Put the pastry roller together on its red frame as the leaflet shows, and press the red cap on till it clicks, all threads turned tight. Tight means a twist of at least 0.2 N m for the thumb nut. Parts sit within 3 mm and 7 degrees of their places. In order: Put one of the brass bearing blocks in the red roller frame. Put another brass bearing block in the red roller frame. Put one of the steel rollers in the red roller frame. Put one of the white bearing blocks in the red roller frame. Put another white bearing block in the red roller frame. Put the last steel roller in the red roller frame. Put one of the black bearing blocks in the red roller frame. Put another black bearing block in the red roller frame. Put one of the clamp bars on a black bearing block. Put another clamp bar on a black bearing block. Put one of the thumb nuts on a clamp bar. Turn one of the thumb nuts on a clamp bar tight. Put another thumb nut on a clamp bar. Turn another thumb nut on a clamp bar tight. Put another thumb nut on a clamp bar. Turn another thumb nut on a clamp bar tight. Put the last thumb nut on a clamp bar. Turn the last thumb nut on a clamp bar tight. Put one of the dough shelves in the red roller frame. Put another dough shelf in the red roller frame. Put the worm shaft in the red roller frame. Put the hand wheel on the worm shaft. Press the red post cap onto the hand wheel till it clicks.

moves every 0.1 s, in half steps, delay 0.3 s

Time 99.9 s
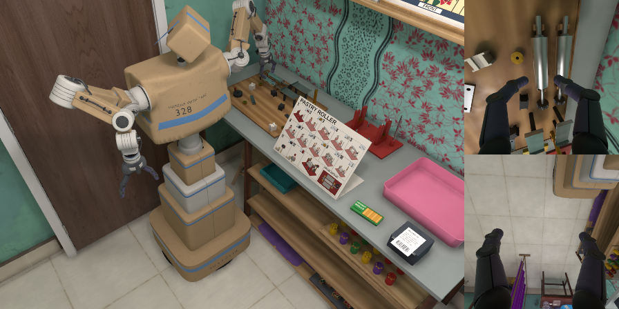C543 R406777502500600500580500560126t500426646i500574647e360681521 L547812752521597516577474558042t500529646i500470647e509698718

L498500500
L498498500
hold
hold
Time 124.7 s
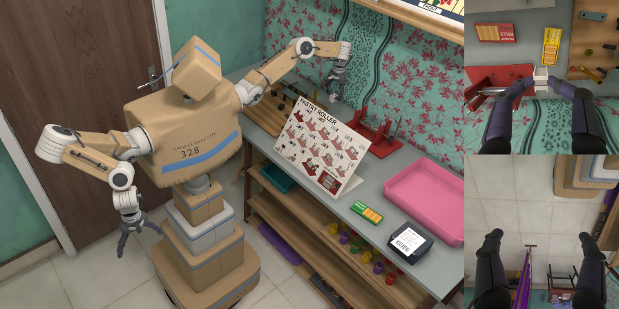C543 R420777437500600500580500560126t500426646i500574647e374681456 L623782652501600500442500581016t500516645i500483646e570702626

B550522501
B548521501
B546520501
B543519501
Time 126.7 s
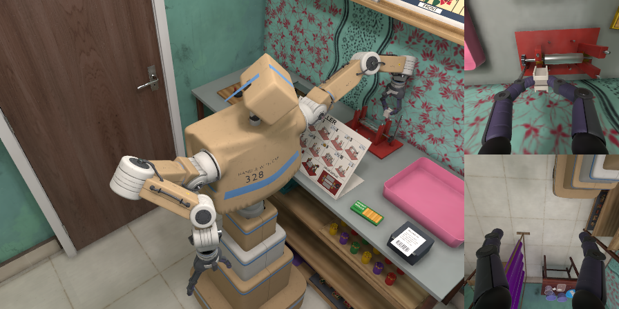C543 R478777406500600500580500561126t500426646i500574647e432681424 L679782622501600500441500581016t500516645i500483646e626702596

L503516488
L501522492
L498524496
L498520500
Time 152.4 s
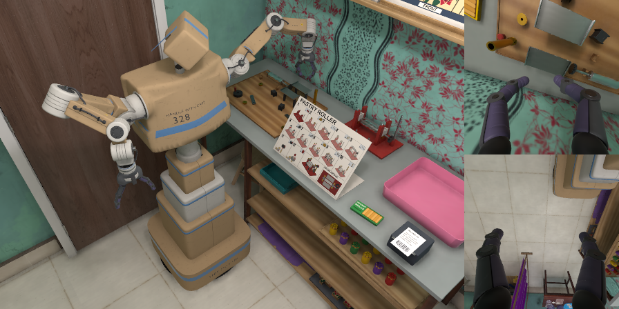C543 R403777490500600500580500560126t500426646i500574647e359681507 L594792719506600501414505552042t500529646i500471647e542708693

hold
hold
L480502519500486498500
L463510539502468494500
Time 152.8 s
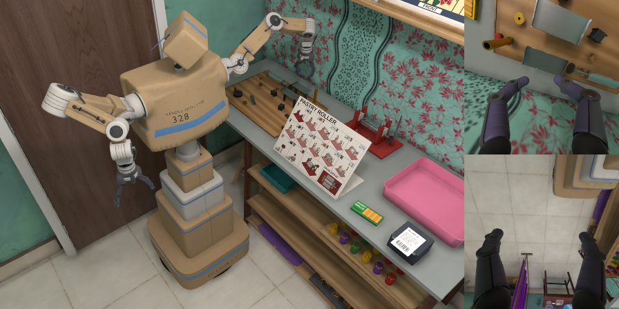C543 R403777490500600500580500560126t500426646i500574647e357681509 L594792720506600502414504552042t500529646i500471647e541708695

L443520562503448490500
L425528582501432488500
L416532592499424486500
L414532592499422484500
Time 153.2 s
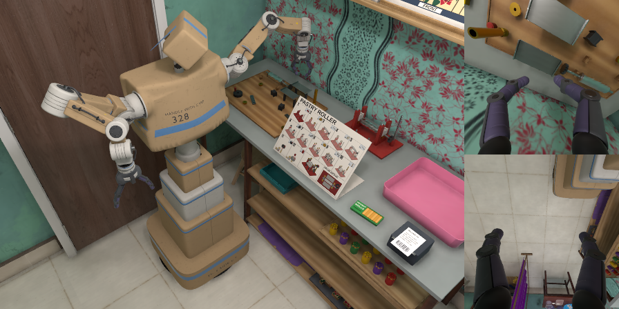C543 R403777491500600500580500560126t500426646i500574647e357681509 L587795728509599505405507531042t500529646i500471647e533709701

L413534591499422482500
L417532588497426482500
L434528571497440486500
L452526550499456490500
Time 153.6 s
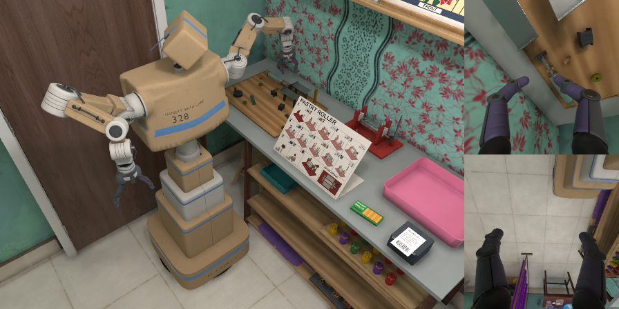C543 R403777491500600500580500560126t500426646i500574647e357681509 L570803747516598511405519475042t500529646i500471647e515717710

L469524532500474494500
L483522517500486496500
L493518508
L498514500
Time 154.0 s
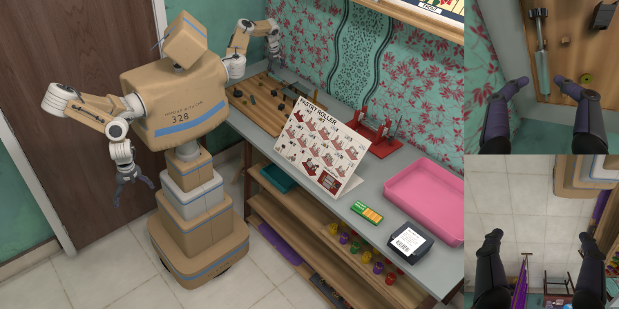C543 R403777491500600500580500560126t500426646i500574647e357681509 L559809759520597515420525445042t500529646i500471647e509723712

L500510498
L500506498
hold
L498498500
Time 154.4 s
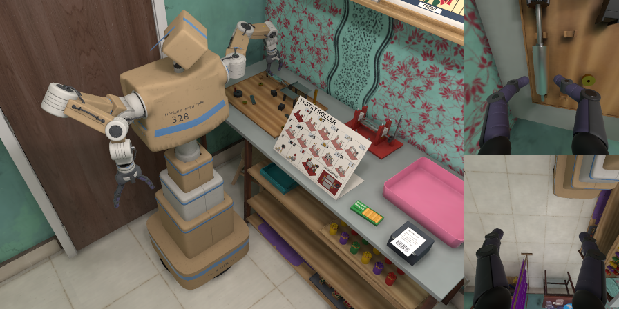C543 R403777491500600500580500560126t500426646i500574647e357681509 L558813761521597516423526442042t500529646i500471647e508727713

hold
hold
L504514502
L510530505
L512538505
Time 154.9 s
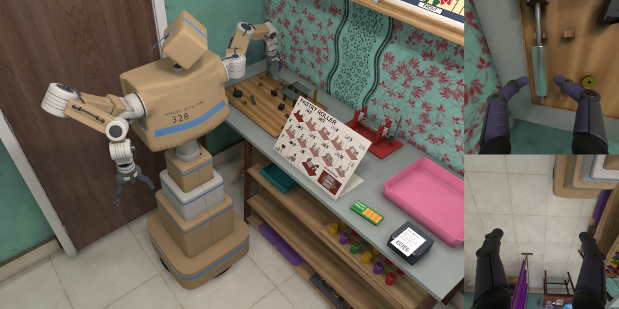C543 R403777491500600500580500560126t500426646i500574647e357681509 L558814761521597516423526442042t500529646i500471647e508728713

L509538507
L506530504500500498500
L504520502
L502512502500500500500
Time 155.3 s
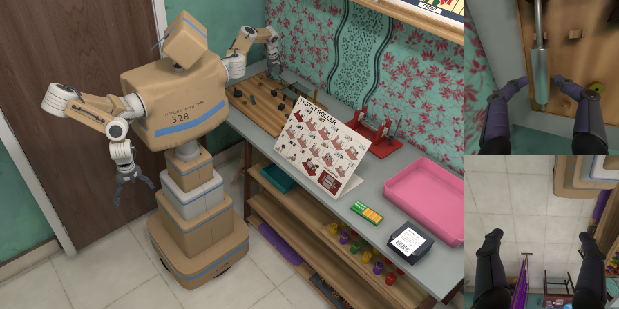C543 R403777491500600500580500560126t500426646i500574647e357681509 L560822762521597515423526442042t500529646i500471647e513734712

L500506502
hold
hold
hold
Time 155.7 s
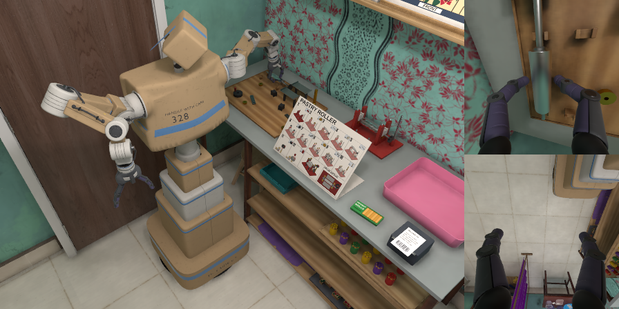C543 R403777491500600500580500560126t500426646i500574647e357681509 L561826763521597515423526442042t500529646i500471647e516737711

L498498500t500489500i500512500
Lt500492498i500513497
Lt500497500i500504500
Lt500493498i500511497
L498496498t500478492i500530487
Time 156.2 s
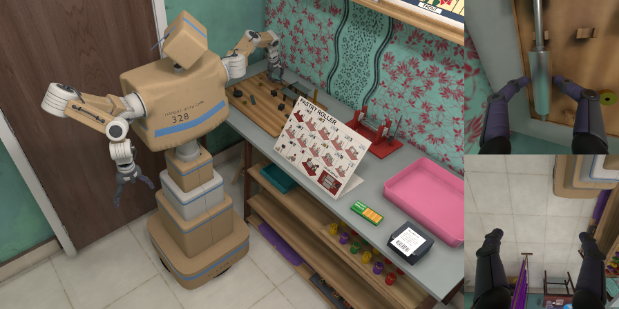C543 R403777491500600500580500560126t500426646i500574647e357681509 L561826763521597515423526442031t500524646i500476647e517737711

Lt500467483i500545473
L498484498t500465481i500548469
L498466498t500465481
L498444498
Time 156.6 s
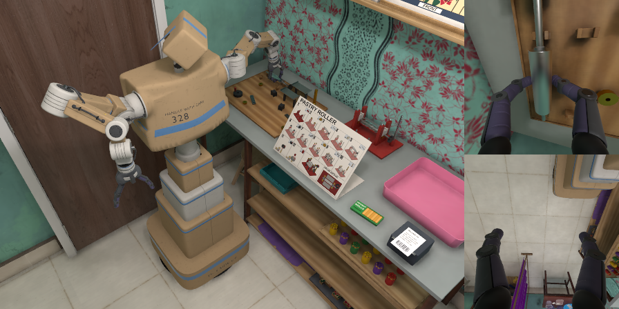C543 R403777491500600500580500560126t500426646i500574647e357681509 L561826763521597515423526442028t500523646i500478647e516737711

L500426494t500466482
L509418483498500502500
L525416468498500504500
L540424449496500506500
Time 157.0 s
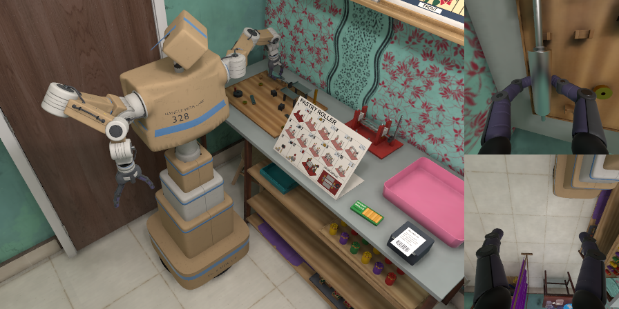C543 R403777491500600500580500560126t500426646i500574647e357681509 L561821763521597515423526442026t500521645i500479646e514733712

L554434430493500508500
L563440419493500508500
L565446415493500508500e558458475
L569448411491502509500e569452463
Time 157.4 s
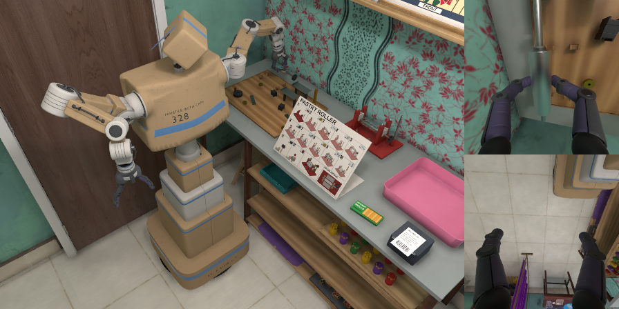C543 R403777491500600500580500560126t500426646i500574647e357681509 L566804756518597514422523441026t500521645i500479646e515722711

L567452413491502509500e576454454
L563454419493500508500e574456450
L552460430493500508500e562468451
L538468449494500506500e548478458
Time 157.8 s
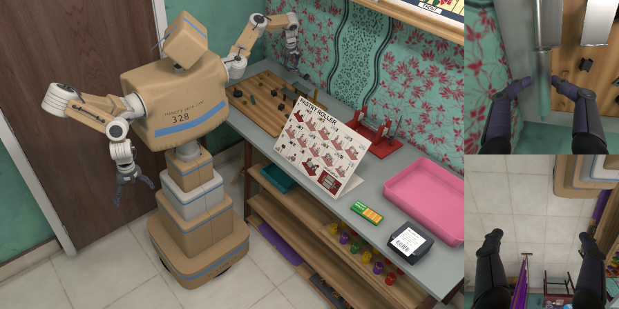C543 R403777491500600500580500560126t500426646i500574647e357681509 L580793738512599509421515441026t500521645i500479646e526713706

L527476462e535486469
L514484479e519494483
L503490492498502500500e509498493
hold
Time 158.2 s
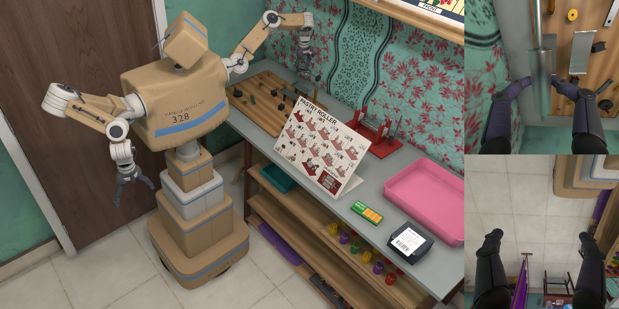C543 R403777490500600500580500560126t500426646i500574647e357681509 L592785723506600505420508440026t500521645i500479646e539705696

hold
hold
hold
hold
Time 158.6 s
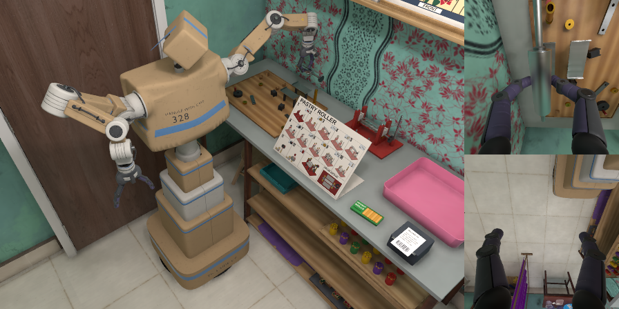C543 R403777491500600500580500560126t500426646i500574647e357681509 L594784720505600503419506441026t500521645i500479646e542705693

L494494502
L494494504
hold
hold
hold
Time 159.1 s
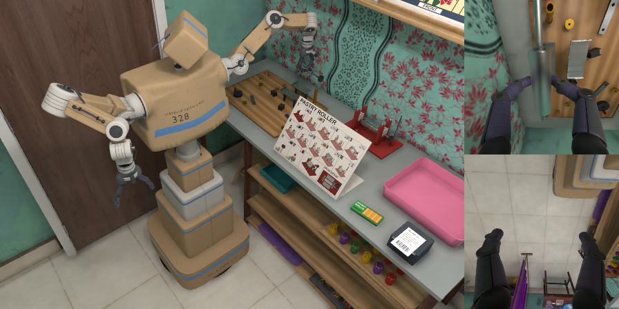C543 R403777491500600500580500560126t500426646i500574647e357681509 L594784721505600503419506441026t500521645i500479646e541705694

B501500500
B505500500
B511501500
B518502500
B524502500
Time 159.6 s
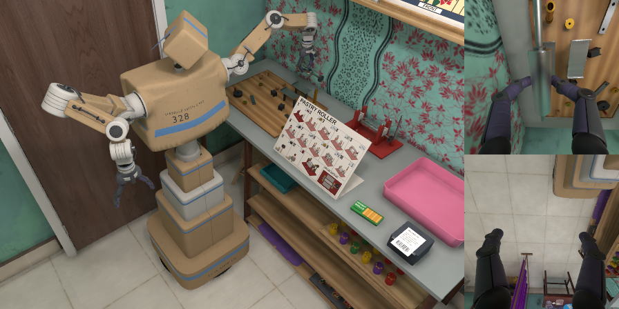C543 R403777490500600500580500560126t500426646i500574647e358681509 L594784720506600503419506441026t500521645i500479646e542705693

B529502500
L498494496 B535503500
B540504500
B544504500
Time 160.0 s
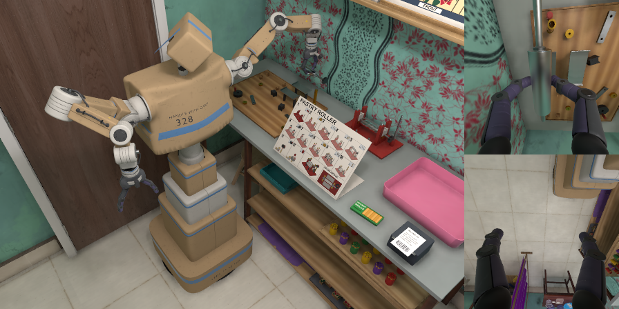C543 R409777484500600500580500560126t500426646i500574647e362681504 L600784715505600503419506441026t500521645i500479646e546705688

B546504500
B550504500
B552504500
B552504500
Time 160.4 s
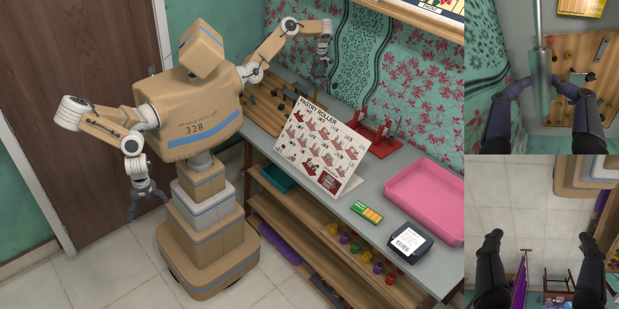C543 R420777471500600500580500560126t500426646i500574647e373681492 L611784701505600503419506441026t500521645i500479646e557705676

B554505500
B553505500
B553505501
B551504501
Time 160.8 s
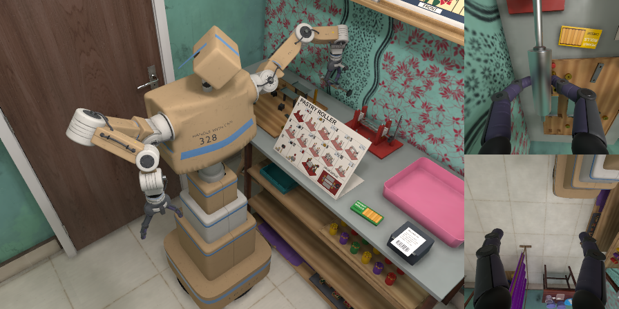C543 R435777454500600500580500560126t500426646i500574647e388681475 L626784684505600503419506441026t500521645i500479646e572705659

B549504500
L496494500 B545504500
B541503500
B538503500
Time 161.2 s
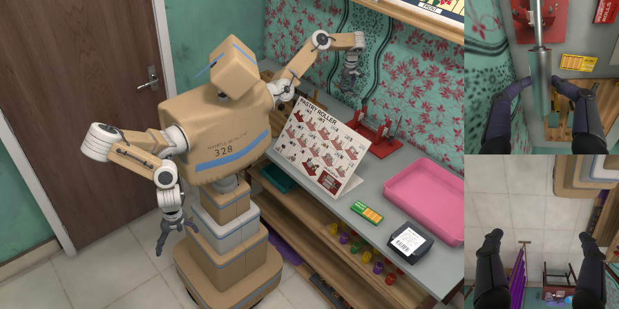C543 R451777438500600500580500560126t500426646i500574647e403681458 L641784668505600503420506441026t500521645i500479646e587705643

B533503500
B526502500
B521502500
B516502500
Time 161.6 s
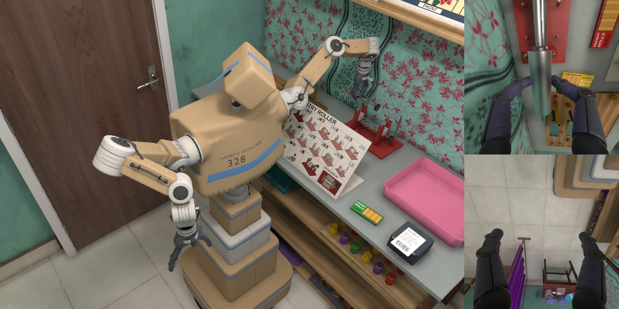C543 R463777423500600500580500560126t500426646i500574647e417681442 L654784654505600504420506441026t500521645i500479646e601705627

B509501500
hold
hold
L509482485498500502500
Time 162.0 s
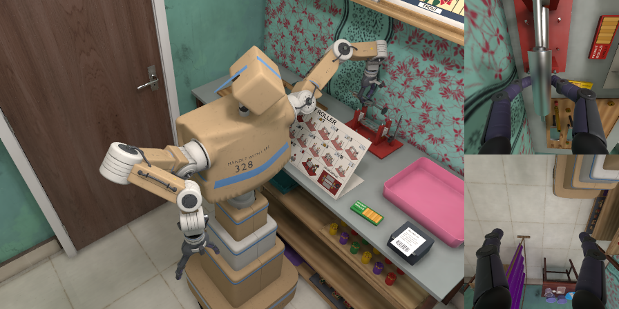C543 R468777419500600500580500560126t500426646i500574647e421681438 L659784649505600503420506441026t500521645i500479646e606705622

L527470464498500504500e535486461
L541462445498500506500e547484444
L545462437496500506500e553492434
L534492449496500504500
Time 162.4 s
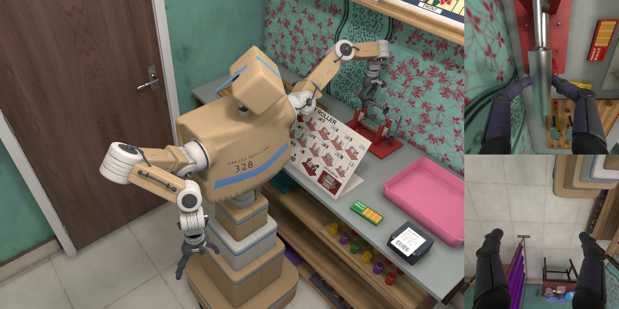C543 R468777419500600500580500560126t500426646i500574647e422681437 L661782646504600502419505441026t500521645i500479646e610703618

L521524470498500502500
L509546489
L500556498
L496550498
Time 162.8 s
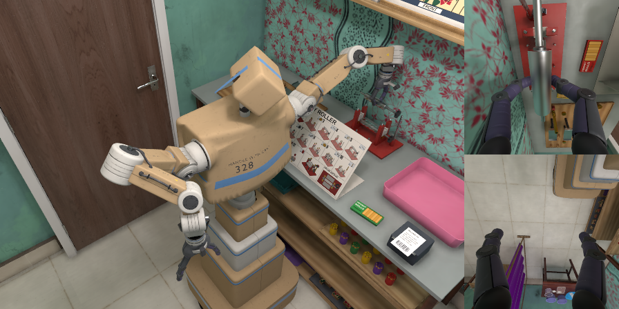C543 R468777418500600500580500560126t500426646i500574647e422681437 L669781635501600500419501441026t500521645i500479646e618704608

L496534498500500500500
L496520500
L496514502
L496508500
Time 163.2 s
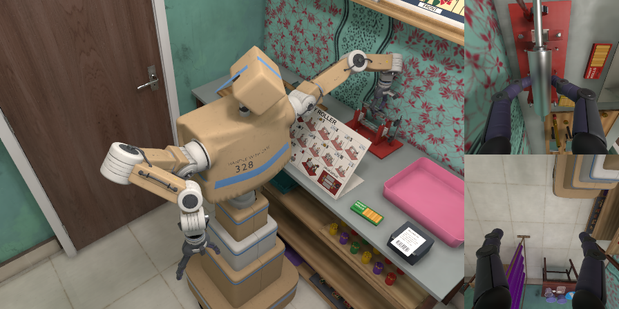C543 R468777419500600500580500560126t500426646i500574647e422681437 L670792634500600500419500441026t500521645i500479646e619711611

L496504500
hold
hold
hold
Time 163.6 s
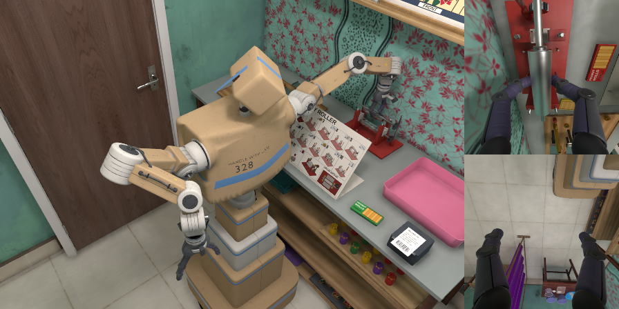C543 R468777418500600500580500560126t500426646i500574647e422681437 L670796634500600500419500441026t500521645i500479646e620713611

hold
hold
L496494498
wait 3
L498508500498502500500
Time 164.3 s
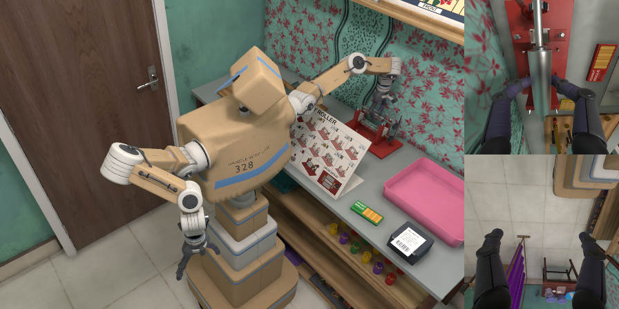C543 R468777418500600500580500560126t500426646i500574647e422681437 L670796634500600500419500441026t500521645i500479646e620713611

L498522500
L496526500
L496518500
L496512500
L496508500
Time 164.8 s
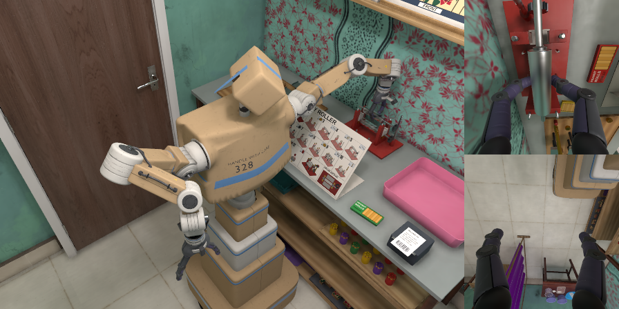C543 R468777418500600500580500560126t500426646i500574647e422681437 L670800634500600499419499442026t500521645i500479646e620716611

L496504500
L496502500
hold
hold
